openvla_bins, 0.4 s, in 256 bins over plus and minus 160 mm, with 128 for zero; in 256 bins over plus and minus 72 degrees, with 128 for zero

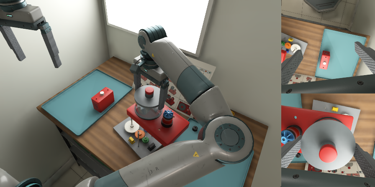R 34 16 729, 0 70 71, -69 -51 51, 118. L -332 -111 593, 0 71 71, -96 -20 19, 128. Camera 803, 0 -71 -71

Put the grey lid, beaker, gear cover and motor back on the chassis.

85 121 148 128 131 130 212 128 128 128 128 128 128 255
